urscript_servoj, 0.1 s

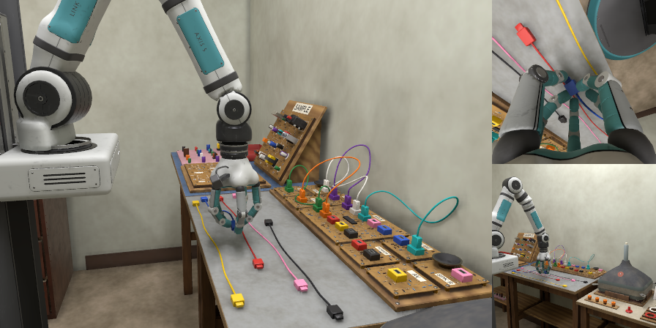R joints 12 19 135 -1 26 -103, 417 -78 54, 0 -1 -100, -5 100 -1, 43, tips 0 -30 147, 15 -2 140, 17 24 147, -17 24 147, -14 -1 140. Torso joints 622. Base. Camera 237 -888 373, 24 95 -22, 97 -24 0
servoj([0.2096, 0.3255, 2.3579, -0.0229, 0.4542, -1.8052])
rq_move(185)
set_thumb([0.000, -0.030, 0.147])
set_index([0.015, -0.002, 0.140])
set_middle([0.017, 0.024, 0.147])
set_ring([-0.017, 0.024, 0.147])
set_little([-0.014, -0.001, 0.140])
set_torso([0.622])
set_base([0.000, 0.000, 0.0000])

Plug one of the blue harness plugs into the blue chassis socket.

servoj([0.2703, 0.3857, 2.2264, -0.0207, 0.5246, -1.9385])
set_index([-0.001, -0.001, 0.130])
set_little([0.003, -0.001, 0.129])
